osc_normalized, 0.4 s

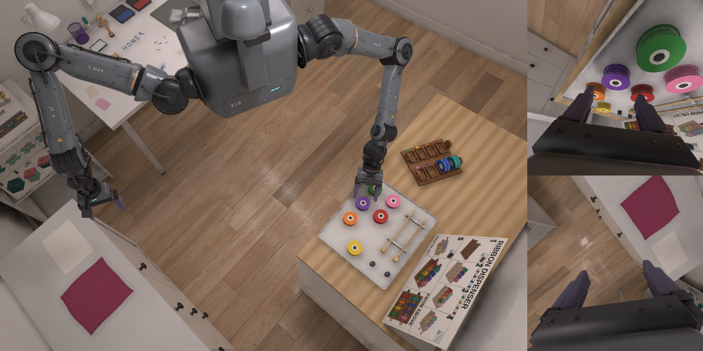R 151 -613 350, 13 -11 -99, -5 -99 11, 94. L 385 307 71, 47 -31 -83, 55 84 0, 72. Base. Camera 796 -177 1472, -43 9 -90, 38 92 -9

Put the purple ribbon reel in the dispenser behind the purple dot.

[0.000, 0.000, 0.000, 0.000, 0.000, 0.000, -1.00, 0.016, -0.018, -0.067, 0.000, 0.000, 0.000, -0.53, 0.000, 0.000, 0.000]
